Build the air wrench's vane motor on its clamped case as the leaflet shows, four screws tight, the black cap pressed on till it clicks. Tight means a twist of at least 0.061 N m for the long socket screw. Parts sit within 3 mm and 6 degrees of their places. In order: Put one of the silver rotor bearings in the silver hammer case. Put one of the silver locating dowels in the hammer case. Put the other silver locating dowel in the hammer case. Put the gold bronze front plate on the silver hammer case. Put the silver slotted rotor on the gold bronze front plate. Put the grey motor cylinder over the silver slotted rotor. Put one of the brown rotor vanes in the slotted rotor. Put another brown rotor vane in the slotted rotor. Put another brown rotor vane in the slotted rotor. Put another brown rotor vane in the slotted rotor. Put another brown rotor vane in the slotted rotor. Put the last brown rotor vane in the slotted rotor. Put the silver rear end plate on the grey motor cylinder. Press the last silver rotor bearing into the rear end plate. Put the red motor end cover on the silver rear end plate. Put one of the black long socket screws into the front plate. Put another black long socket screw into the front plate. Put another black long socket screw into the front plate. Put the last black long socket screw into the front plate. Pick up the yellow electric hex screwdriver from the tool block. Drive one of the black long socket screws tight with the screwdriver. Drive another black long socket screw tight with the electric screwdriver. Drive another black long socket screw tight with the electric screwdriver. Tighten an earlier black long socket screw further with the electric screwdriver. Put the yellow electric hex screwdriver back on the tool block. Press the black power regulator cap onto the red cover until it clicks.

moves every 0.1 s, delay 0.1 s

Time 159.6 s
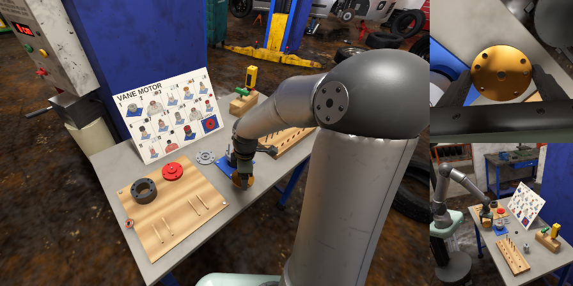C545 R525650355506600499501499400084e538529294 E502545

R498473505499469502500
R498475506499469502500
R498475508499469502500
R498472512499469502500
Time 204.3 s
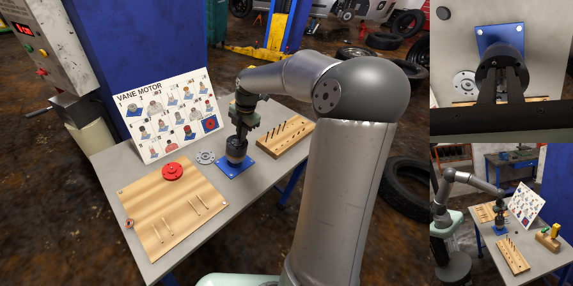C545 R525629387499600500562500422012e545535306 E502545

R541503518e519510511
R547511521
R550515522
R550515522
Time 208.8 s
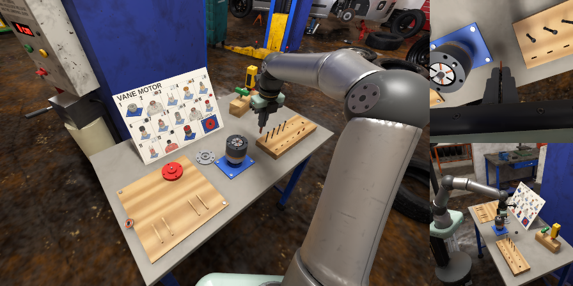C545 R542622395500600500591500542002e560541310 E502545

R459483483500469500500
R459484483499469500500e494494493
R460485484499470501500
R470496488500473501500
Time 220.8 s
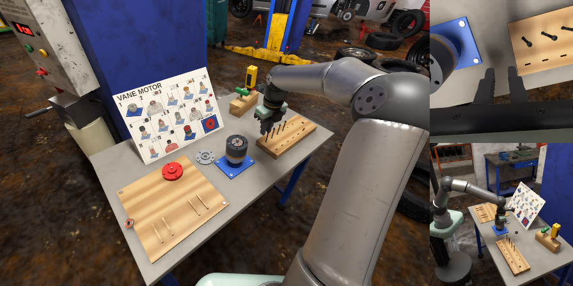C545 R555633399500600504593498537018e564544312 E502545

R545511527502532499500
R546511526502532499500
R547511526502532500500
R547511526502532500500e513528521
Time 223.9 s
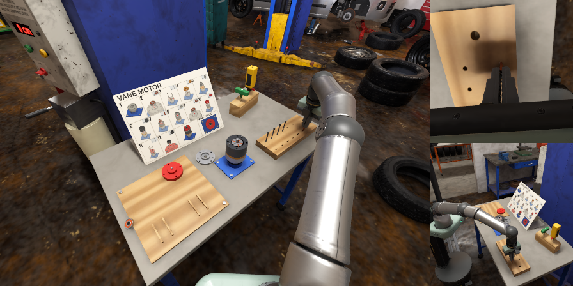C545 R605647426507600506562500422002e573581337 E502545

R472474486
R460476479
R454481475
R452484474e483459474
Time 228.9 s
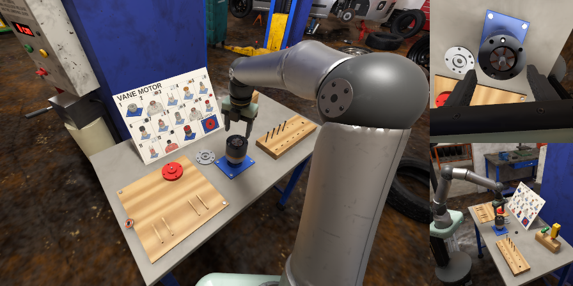C545 R520620383500600501588500452070e543532300 E502545

R501496501499495501500
hold
hold
hold
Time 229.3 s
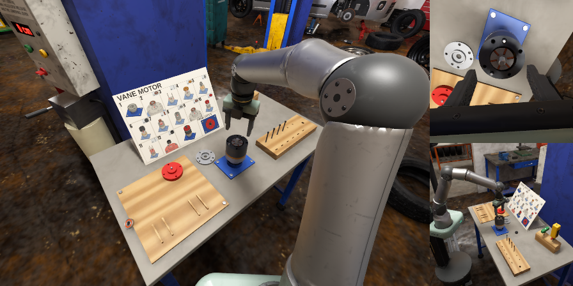C545 R520619383500600500590500456070e544533301 E502545

hold
R499499500500499500500
R495495501500491499500
R488493503499482499528
R475502506498474500500e500509516
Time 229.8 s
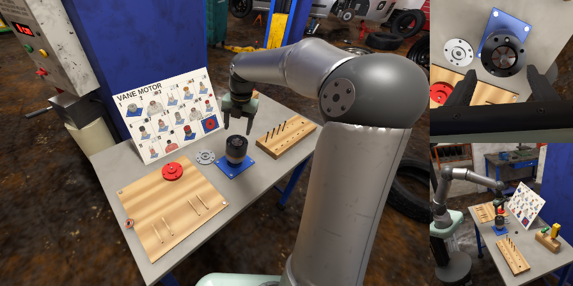C545 R517617384501600499595499469080e543533302 E502545

R464514508498469500500e498515525
R460520510498467499500
R461522509498467499500
R466528508499467500500
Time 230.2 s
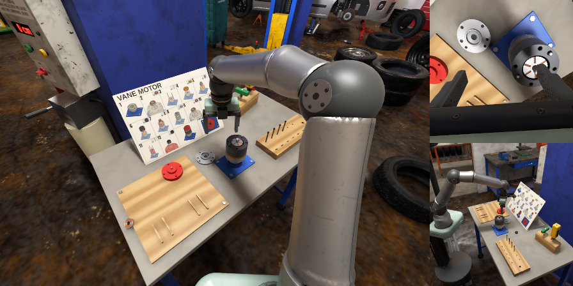C545 R503623387502600496599498512098e542538311 E502545

R471533507499467500500
R479534505498467500500
R486534504498468500500
R491536502499468500500
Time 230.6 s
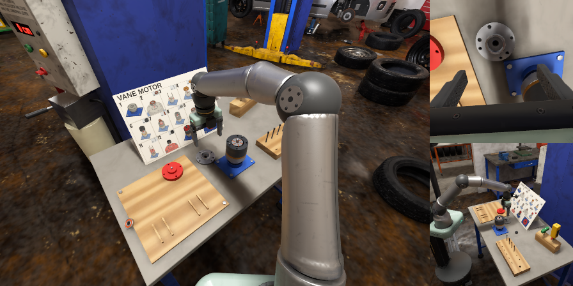C545 R491640390505600495577499564098e538550324 E502545

R493538501499468499500
R496533501499474499500e503519516
R499526501499482500500e504515512
R501514500499491500500
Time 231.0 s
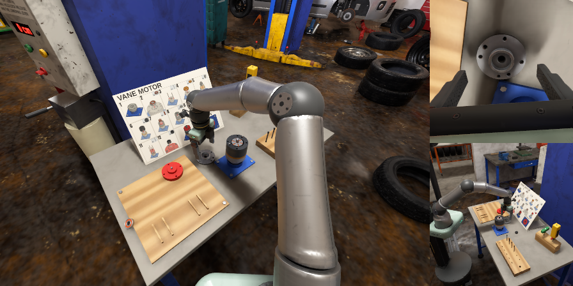C545 R489654391508600496546500589098e538558331 E502545

hold
R500500500
hold
R500502500
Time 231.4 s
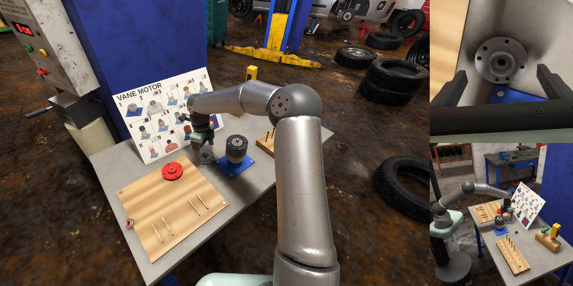C545 R489655391508600496544500590098e538558332 E502545

R500509500
R500517500
R500518500
R500514500501501501500
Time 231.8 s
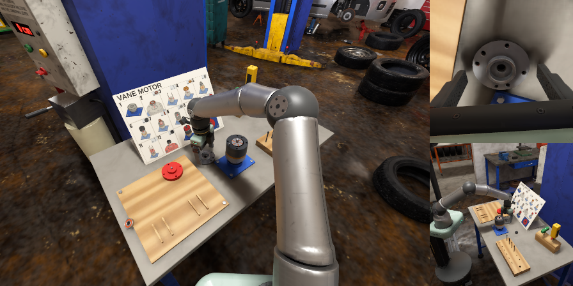C545 R489661391508600496544500590098e538561334 E502545

R501508500
R501502500500500500500
R500500500
hold
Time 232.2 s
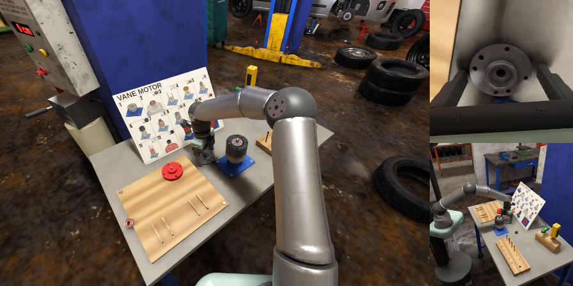C545 R489663391508600496544500590098e538561334 E502545

R500500500500500500460
R500500500500500500460
R500500500500500500460
R500500500500500500490
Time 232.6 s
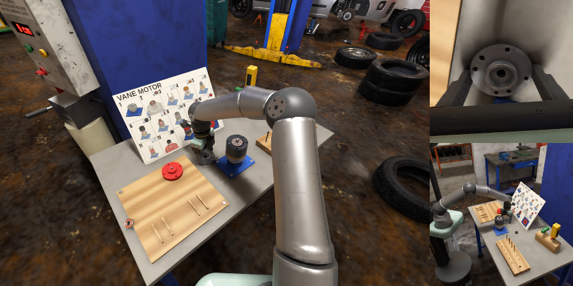C545 R489663391508600496544500590083e538561334 E502545

R500500500500500500490
R500500500500500500490
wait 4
R500495500
R500488500500502500500
R500479500500513500500
R500472500500524500500
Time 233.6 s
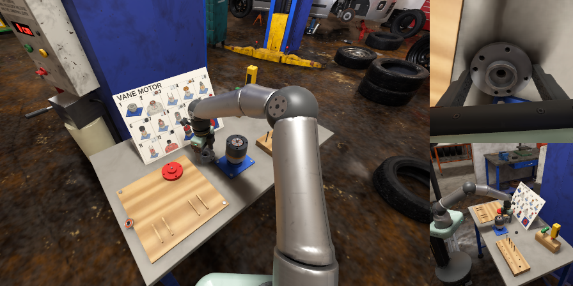C545 R489658391507600496552500585083e537559332 E502545

R500469499500530500500
R501469499500532500500
R502470499500533500500e500487489
R502471499500533500500
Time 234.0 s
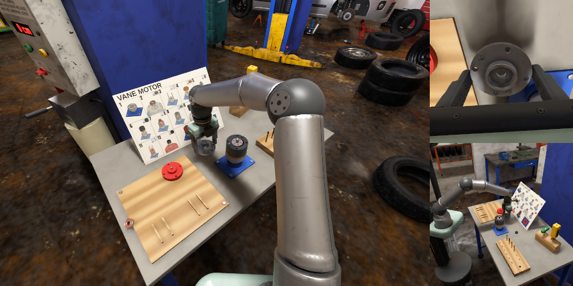C545 R490645390504600493586500551083e536552327 E502545

R503473499500533500500
R503475499500533500500
R504477499500533500500
R506478498499533500500
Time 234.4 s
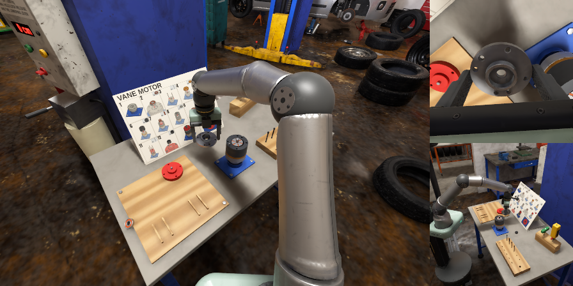C545 R491633390500600492600500502083e535547321 E502545

R510474498500533500500
R514470497500533500500
R520473495500533500500
R526480494500533500500
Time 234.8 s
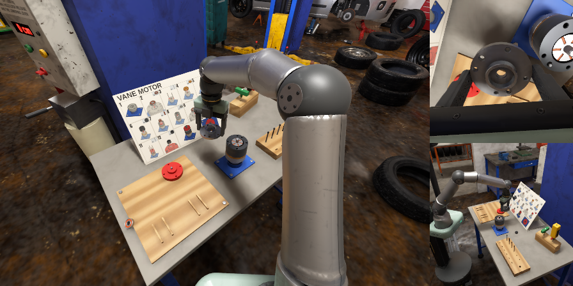C545 R497622388496600493588500452083e536540313 E502545

R531489493500533500500
R533497492500532500500e511488482
R534500492499532500500
R533502492499532500500
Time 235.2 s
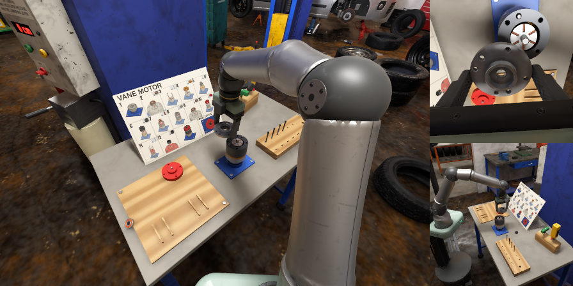C545 R510619385493600495558500419083e539535306 E502545

R524508495500529500500
R515513497500525499500
R506512499500514499500
R501509499
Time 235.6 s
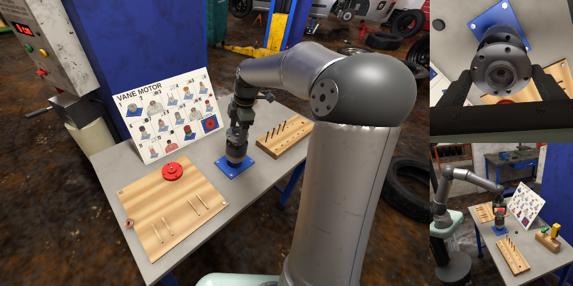C545 R519624383492600498520500402083e541533301 E502545

R500505500
R500501500500500500500
hold
hold
R501503500
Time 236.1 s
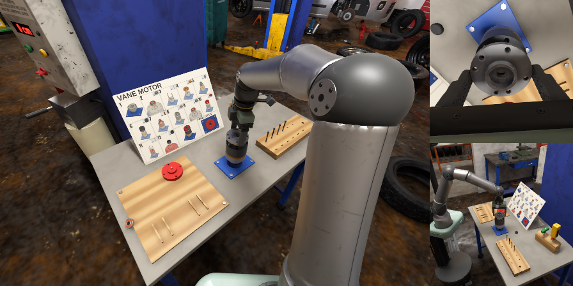C545 R519625383492600498519500402083e541533302 E502545

R501505500
R501506500
R500507500
R500508500
